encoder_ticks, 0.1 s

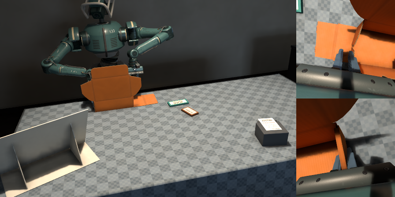R joints 66 36 -90 106 39 -74 79, 500 -124 26, 49 -1 -87, -2 -100 0, 10. L joints 99 43 -111 114 -105 69 -109, 456 161 112, 26 -1 -96, -7 -100 -1, 15. Torso joints 340. Base. Camera 2188 -44 853, -89 14 -44, 19 98 -6
2802,2460,1021,3253,2491,1201,2945,10,3173,2539,791,3347,857,2833,805,15,340,0,0,2048

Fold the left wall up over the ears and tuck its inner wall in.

2783,2451,1010,3222,2469,1234,2946,9,3175,2599,768,3293,926,2819,654,15,339,0,0,2048
